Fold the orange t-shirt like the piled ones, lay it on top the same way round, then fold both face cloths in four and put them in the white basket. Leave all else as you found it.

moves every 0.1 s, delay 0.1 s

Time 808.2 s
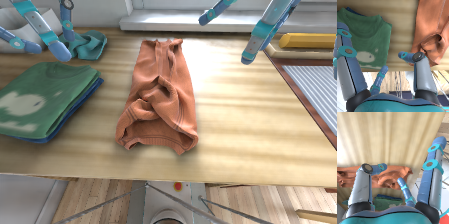C556 R531524293495600499433495426037t500474623i592500612m500525623r406500611e606480292 L454524302504600499572498569037t500525623i596500608m500475623r404500608e381457288 E500556

R481511484500490500500m500502500 L525511480498488500500m500498500
R481512484500490500500t500498500m500503500 L524511479498487501500t500502500m500498500
R483513484499490500500t500498500 L522512479499487501500
R484514484500490500500t500498500m500502500 L520514479499487500500t500502500m500498500
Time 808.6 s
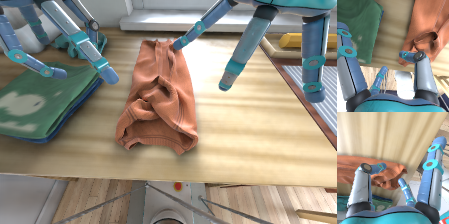C556 R522529287496600498445496417042t500472623i592500612m500528623r406500611e597484295 L465529293503600498557500582041t500527623i596500608m500473623r404500608e391462294 E500556

R485515484500490500500i502500498 L518515479499489500500
R486516484500491500500 L516516479499490501500e521514509
R487519483499493500500 L514518479499492501500
R489521483499494499500i502500498 L512520479499494501500
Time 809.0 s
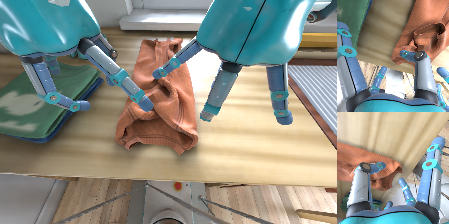C556 R516537280497600497457495410045t500471623i591500613m500529623r406500611e589489296 L472537284503600496543502590045t500529623i596500608m500471623r404500608e400468298 E500556

R490520485499495499500 L509520481499495501500
R492519487500496500500 L507518484499496501500
R495515490500497500500i504500497 L505514487499497501500
R497510492500498500500 L504509490500497500500
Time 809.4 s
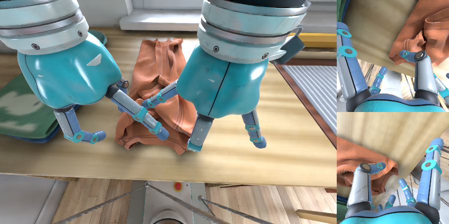C556 R512546274498600495463495407045t500471623i590500614m500529623r406500611e583495295 L476545277501600495537504593045t500529623i596500608m500471623r404500608e407477300 E500556

R498505495 L502505494
Ri503500497 L500501498500500500500
Ri503500497
Ri503500497
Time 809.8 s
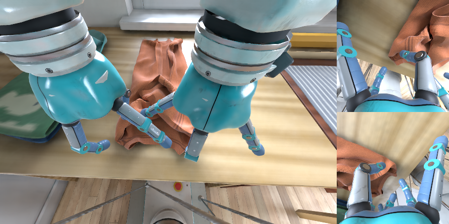C556 R511548273498600495464495407045t500471623i593500611m500529623r406500611e582497294 L477548275502600495535504594045t500529623i596500608m500471623r404500608e409480300 E500556

R500499500
R500501500r497500497 L500501500
R500503500500499500500 L500503500
R500505499 L501505499
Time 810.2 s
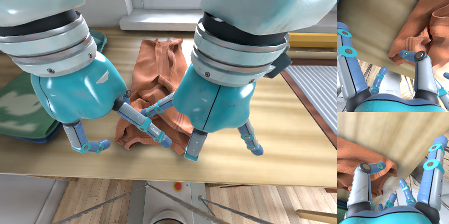C556 R511549273498600495464495407045t500471623i593500611m500529623r406500611e582497294 L477548275501600495535504594045t500529623i596500608m500471623r404500608e408480300 E500556

R500507499 L501507499
R500509499 L501509499
R500510499 L501510499
R500509500 L501509500
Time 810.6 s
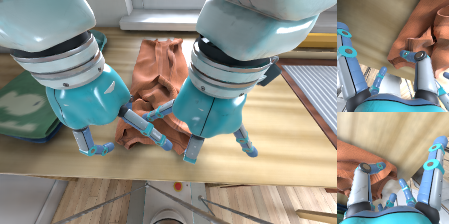C556 R511553273498600495465495406045t500471623i593500611m500529623r406500611e582498294 L477552275502600495535504593045t500529623i596500608m500471623r404500608e409483299 E500556

R500508500 L500508500
R500506499499500500500 L500506500
R500504499 L500504500
hold
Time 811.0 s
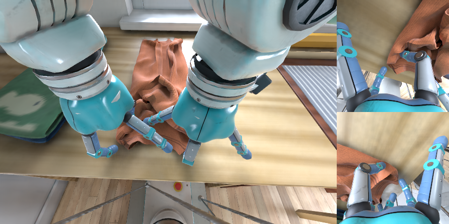C556 R511556273498600494465494406045t500470623i593500611m500529623r406500611e582500293 L477556276502600495535504593044t500528623i596500608m500471623r404500608e409485299 E500556

L500500499
hold
hold
hold
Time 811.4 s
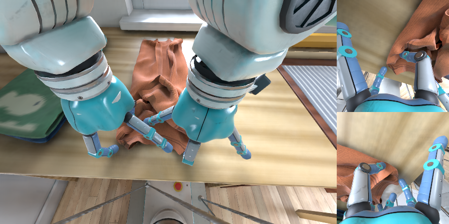C556 R511557273498600495465494406045t500471623i593500611m500529623r406500611e583500293 L477556276502600495535504594044t500528623i596500608m500471623r404500608e409485298 E500556

hold
R500501499t500499501 Lt500502501
L500501499
R500500499
L500500499
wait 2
Rt500502500i503500498m500496499r498500498 Lt500499500m500503499
R501500500t500506498i501500499m500490497r499500499 Lt500493498i497500503m500511497r501500501
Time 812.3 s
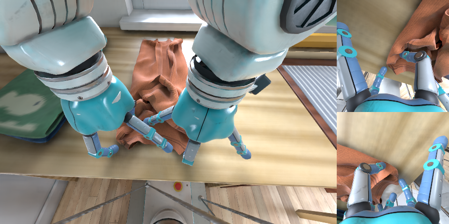C556 R511556273498600495465495406045t500471623i593500611m500529623r406500611e582500293 L477556276502600495535504594044t500528623i596500608m500471623r404500608e409485298 E500556

Rt500503499i502500498m500496499r498500498 L500500500t500499500i500500501m500502500r499500500
R500500500t500509497i499500500m500488496r499500499 L501500500t500494498i498500502m500509497r501500501
R500500501t500515494i496500504m500480491r501500501 Lt500487495i497500502m500518492r504500503
Rt500518492i495500504m500476487r504500503 L500500500t500482492i495500504m500525487r505500504
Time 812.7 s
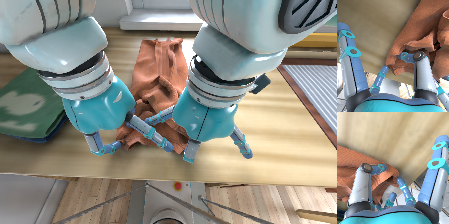C556 R511557274498600494465494406027t500478621i594500610m500519620r408500612e583500293 L478556276502600495535504594030t500522621i594500610m500479621r404500609e409486298 E500556

Rt500514494i495500504m500481490r505500504 L500500501t500485493i494500504r505500504
R500500500i495500504m500490496r505500503 Lt500490496i496500503m500512494r505500504
R501501501t500507498i494500504m500492497r505500503 L501499501i498500502m500509497r505500504
R501501501t500508497i494500504m500491497r504500503 L501500501t500492497m500510496r506500504
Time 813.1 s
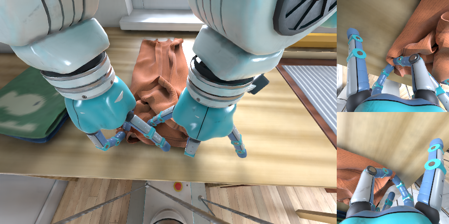C556 R511557274498600494465494406002t500489618i588500615m500505615r413500616e583500292 L478556276502600495535504594002t500510618i585500617m500495615r410500614e409486298 E500556

Rt500509497i494500504m500492497r506500503 Lt500489496m500512495r506500504
R500500500t500507498i494500503m500495500r505500503 L500500500t500492498i499500500m500507499r506500503
R500500501t500506498i497500501m500497500r502500501 L500501501t500493499i498500501m500505500r506500503
R501501501t500502500i505500496m500502503r493500496 Lt500495499i497500502m500503500r506500503
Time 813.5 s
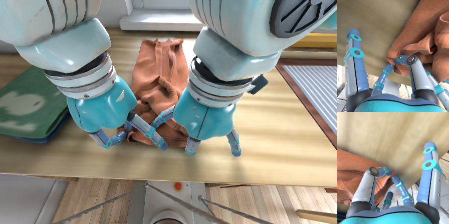C556 R512558274498600494465494406002t500490620i581500620m500505617r419500620e583500292 L478556277502600495535504593002t500510620i584500618m500494618r418500618e410486299 E500556

R501501501t500498502i514500490m500509507r485500489 L500500501t500497499i499500500m500503500r502500501
R501501501t500497503i512500492m500510507 Lt500500501i505500496m500500501r494500497
R500500501t500499501i510500493m500502501 L500501502t500498500i512500491m500501500r484500490
R500500501t500507497i502500499m500485491r497500498 Lt500492496i508500495m500510494r490500494
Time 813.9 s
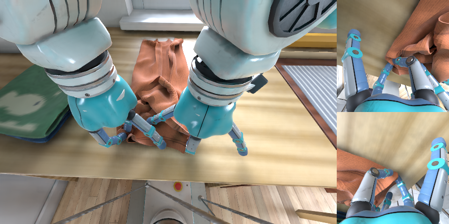C556 R512558275498600494465494406007t500492620i592500612m500513623r408500612e584500292 L478556277502600495535504593003t500508621i585500617m500492621r417500618e410486299 E500556

R501501501t500514492i495500504m500475483r501500501 Lt500487492i499500501m500519487r500500499
R501500501t500514492i495500504m500476483r504500503 L501500501t500485490m500522484r505500503
Rt500513492i495500504r506500505 L501500502i495500504r506500504
R500500501i494500504r506500504 Li494500504r505500503
